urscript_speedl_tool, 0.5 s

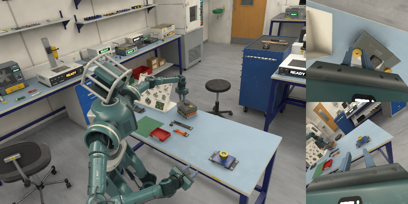R 99 869 785, 64 31 71, 63 32 -71, 36. L 151 986 1705, -1 100 0, 76 1 -65, 26. Base. Camera 1883, -6 50 87, 99 12 0

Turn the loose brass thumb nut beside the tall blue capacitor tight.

speedl(in_tool([0.000, 0.000, 0.000, 0.00, 0.00, 0.00]), a=5) # right
rq_move(171) # right
speedl(in_tool([0.000, -0.001, 0.000, -0.01, 0.01, 0.26]), a=5) # left
rq_move(171) # left
set_base([0.000, 0.000, 0.000])
